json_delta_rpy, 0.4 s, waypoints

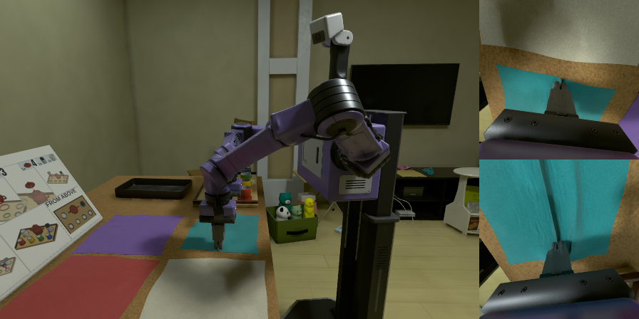R 441 52 13, 0 0 -100, 98 -18 0, 2. L 477 249 13, 0 0 -100, 98 -18 0, 2. Base. Camera 482 937 410, -9 -97 -22, -100 10 -1

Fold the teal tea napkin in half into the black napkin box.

{"right": {"position": {"x": 0.0, "y": 0.0, "z": 25.0}, "rotation": {"roll": -0.1, "pitch": 0.2, "yaw": 0.2}}, "left": {"position": {"x": 0.0, "y": 0.0, "z": 25.0}, "rotation": {"roll": -0.1, "pitch": -0.2, "yaw": 0.6}, "grip": 0.03}, "base": {"forward": 0.2, "left": 0.0, "turn_left": 0.0}}
